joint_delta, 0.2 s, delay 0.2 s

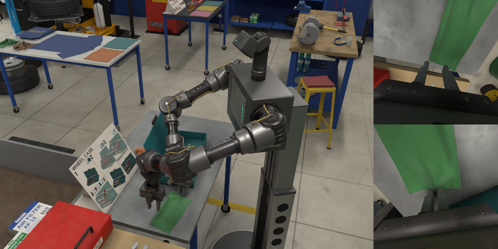R joints 68 0 -120 85 -59 -20 -57, 393 -29 854, 0 0 -100, 79 -61 0, 10. L joints 76 12 -107 72 -67 -7 33, 547 127 940, 0 0 -100, -88 47 0, 34. Torso joints 932. Base. Camera 557 1325 2168, -12 -83 -54, -99 15 -2

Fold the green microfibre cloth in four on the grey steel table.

R497499499494503501495494 L500499500498500501499500 B500500500
